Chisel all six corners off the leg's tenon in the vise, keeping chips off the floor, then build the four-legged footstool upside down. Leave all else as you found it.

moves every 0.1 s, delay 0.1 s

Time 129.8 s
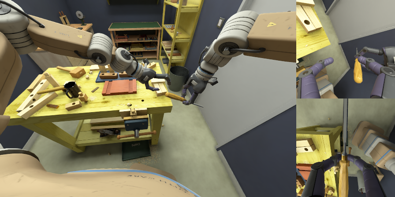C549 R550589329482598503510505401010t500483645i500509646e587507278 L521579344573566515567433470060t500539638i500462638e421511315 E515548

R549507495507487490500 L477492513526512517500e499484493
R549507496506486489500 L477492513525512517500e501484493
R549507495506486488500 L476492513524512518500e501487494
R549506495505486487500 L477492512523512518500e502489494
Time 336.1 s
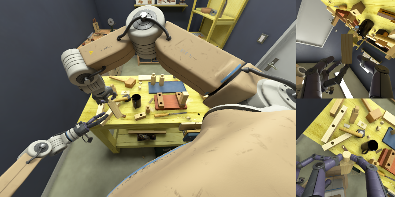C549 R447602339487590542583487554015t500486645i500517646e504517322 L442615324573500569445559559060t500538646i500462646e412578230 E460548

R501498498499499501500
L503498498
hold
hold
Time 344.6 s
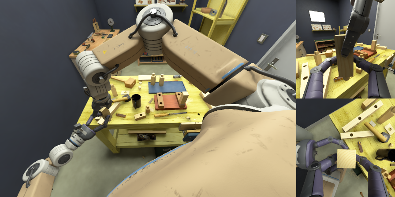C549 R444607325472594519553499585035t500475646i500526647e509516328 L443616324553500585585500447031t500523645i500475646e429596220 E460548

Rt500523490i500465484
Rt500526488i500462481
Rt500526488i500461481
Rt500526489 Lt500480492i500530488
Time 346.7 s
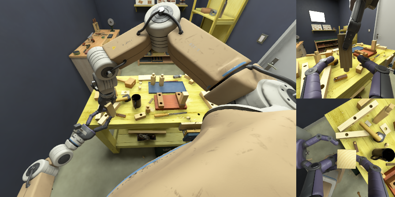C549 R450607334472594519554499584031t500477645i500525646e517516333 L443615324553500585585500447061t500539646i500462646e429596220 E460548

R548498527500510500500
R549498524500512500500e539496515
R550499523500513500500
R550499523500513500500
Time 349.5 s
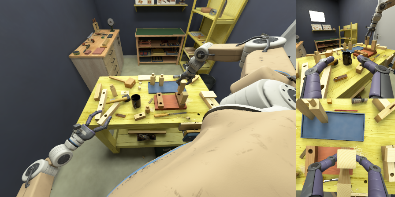C549 R570622399498594534600500505031t500477645i500525646e599534333 L442616324553500585585500447061t500539646i500462646e428596220 E460548

R500498498
hold
hold
R499497498 L499498498
R498497497
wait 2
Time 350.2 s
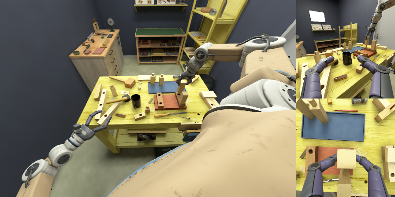C549 R569622399498594534600500505031t500477645i500525646e599534333 L442616324553500585585500447061t500539646i500462646e428596220 E460548

hold
R500500498500501500500
R500503498
R499504498
R499503498
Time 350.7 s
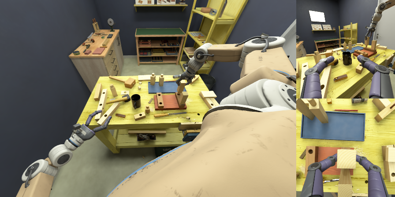C549 R569623399498594534600500504031t500477645i500525646e599534334 L442616324553500585585500447061t500539646i500462646e428596220 E460548

R500503498
R500504498
R500504498e497504503
R500504498e498505502 Le501499504
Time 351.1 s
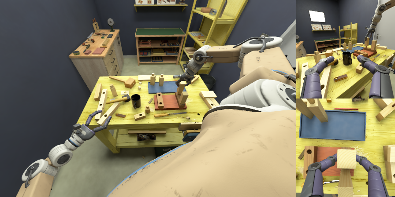C549 R569625399498594534600500504031t500477645i500525646e598535334 L442616324553500585585500447061t500539646i500462646e428596220 E460548

hold
R500500498
hold
hold
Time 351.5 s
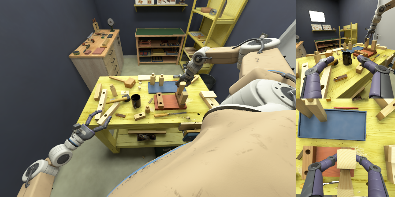C549 R569627399499594534600500504031t500477645i500525646e598536334 L442615324553500585585500447061t500539646i500462646e428595221 E460548

R500500498
R500502499499500501500
R500505499
R500507498
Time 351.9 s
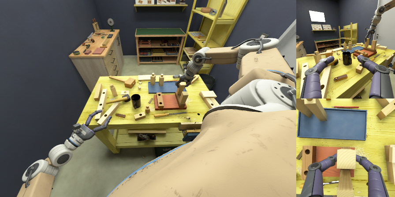C549 R569628399498594533600501504031t500477645i500525646e598536335 L442615324553500585585500447061t500539646i500462646e428595221 E460548

R500507498
R500507498
R500506498
R500505498
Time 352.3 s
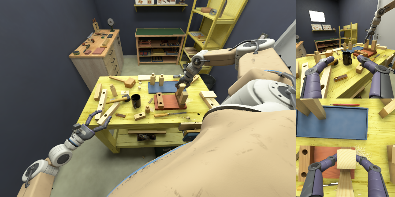C549 R569631399498594533600501504031t500477645i500525646e596537335 L442615324553500585585500447061t500539646i500462646e428595221 E460548

R500506497
R500507498499500500500
R501509498
R501510498
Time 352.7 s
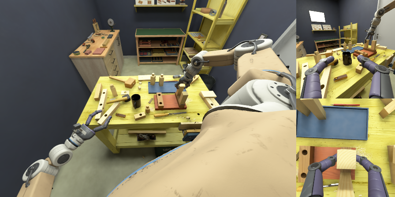C548 R569632400498594534600501504031t500478645i500525645e596537337 L442615324553500585585500447061t500539646i500462646e428595222 E460548

R501510497
hold
hold
R502501497
R502494497
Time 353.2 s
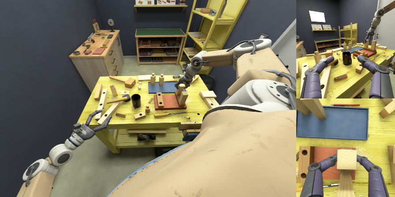C548 R569632400498594534600501504031t500478644i500526645e596537337 L442615325553500585585500447061t500539646i500462646e428595222 E460548

R501494498
hold
hold
R499495497
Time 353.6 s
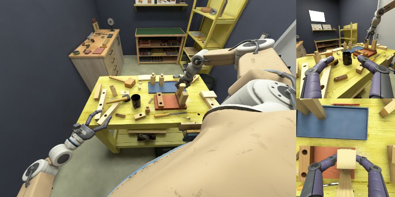C549 R570631399498595533600501504031t500477645i500525646e596536335 L442615324553501585585500447061t500539646i500462646e428595220 E460548

hold
hold
hold
hold
hold
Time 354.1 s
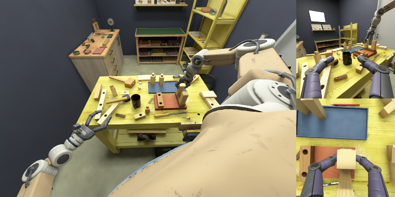C549 R569631399498594533600501504031t500477645i500525646e596536335 L441615324553500585585500447061t500539646i500462646e428595220 E460548

R500496498
hold
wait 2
R500493497
R500489497
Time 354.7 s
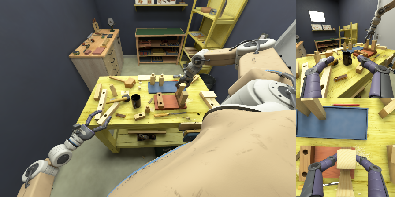C549 R569630399498594533600501504031t500477645i500525646e597536335 L441615323553500585585500447061t500539646i500462646e428595220 E460548

R499486498
R500484498i500462482
R500485498
R499488498
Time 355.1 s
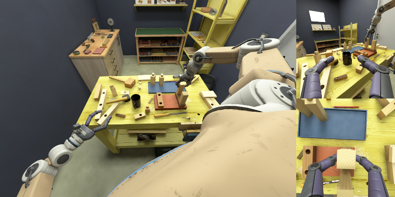C549 R569626398498594533600501504031t500477645i500525646e598536334 L441615323553500585585500447061t500539646i500462646e428595220 E460548

R500493498
hold
R500500499
R500503498
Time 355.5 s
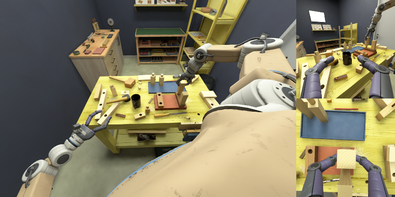C549 R569623399498594533600501504031t500477645i500525646e599535334 L442615324553500585585500447061t500539646i500462646e428595220 E460548

R500504498
R500505498
R500506497
R500507498
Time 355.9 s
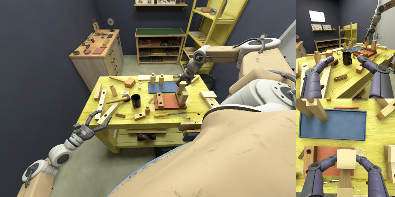C549 R569626399498594533600501504031t500477645i500525646e598536334 L442615324553500585585500447061t500539646i500462646e428595220 E460548

R500507498
R500507498
R500505498 L500498498
R500503498
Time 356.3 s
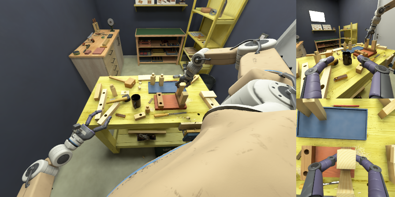C549 R569629399498594533600501504031t500477645i500525646e597536335 L442615324553500585585500447061t500539646i500462646e428595221 E460548

hold
hold
hold
R500500498
R500502498
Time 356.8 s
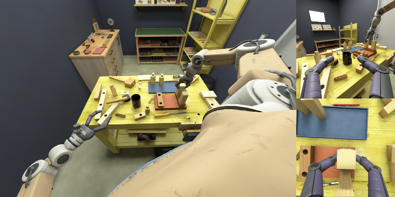C549 R569631399498594533600501504031t500477645i500525646e597537335 L442615324553500585585500447061t500539646i500462646e428596220 E460548

R499504498
R499505498
R500506498
R501508498
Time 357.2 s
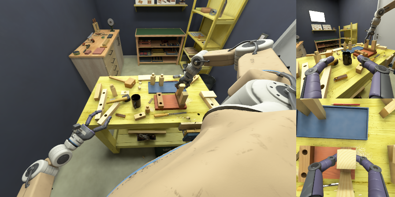C549 R569632399498594533600501504031t500477645i500525645e596537336 L442615324553500585585500447061t500539646i500462646e428596221 E460548

R501510498
R501512497
hold
hold
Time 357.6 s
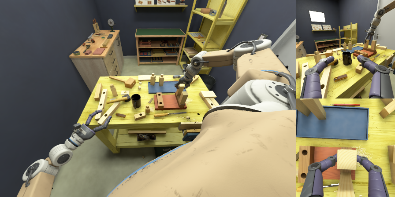C548 R569632400498594534600501504031t500478644i500526645e596538337 L442615324553500585585500447061t500539646i500462646e428595222 E460548

R502507497
R502502497
R501500497
R501498497
